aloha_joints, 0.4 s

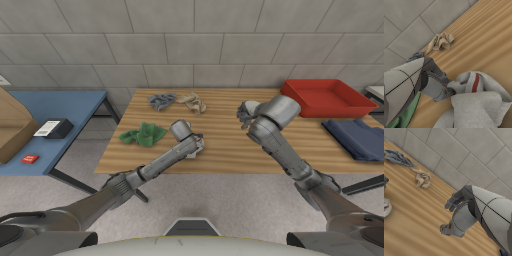R joints 25 36 -25 142 16 -106 49, 545 -228 202, 18 0 -98, 98 -1 18, 45, tips 14 20 134, 25 81 135, 7 82 135, -11 82 132. L joints 27 13 -48 106 -3 -90 55, 593 28 17, 4 0 -100, -100 2 -4, 0, tips 16 -38 135, 25 -53 135, 9 -55 136, -12 -51 131. Torso joints 728. Base. Head 0 49. Camera 132 -1 624, 66 0 -75, 0 -100 0
[0.478, 0.230, -0.831, 1.856, -0.048, -1.568, 0.963, 0.00, 0.016, -0.038, 0.135, 0.025, -0.053, 0.135, 0.009, -0.055, 0.136, -0.012, -0.051, 0.131, 0.437, 0.626, -0.433, 2.473, 0.279, -1.851, 0.855, 0.44, 0.014, 0.020, 0.134, 0.025, 0.081, 0.135, 0.007, 0.082, 0.135, -0.011, 0.082, 0.132, 0.728, 0.000, 0.000, 0.000, 0.001, 0.848]

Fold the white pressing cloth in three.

[0.491, 0.239, -0.808, 1.885, -0.027, -1.601, 0.944, 0.00, 0.021, -0.077, 0.117, 0.019, -0.032, 0.125, 0.006, -0.042, 0.130, -0.012, -0.052, 0.131, 0.437, 0.626, -0.433, 2.475, 0.279, -1.852, 0.855, 0.44, 0.013, 0.020, 0.134, 0.025, 0.082, 0.135, 0.007, 0.082, 0.135, -0.011, 0.082, 0.132, 0.728, 0.000, 0.000, 0.000, 0.000, 0.848]
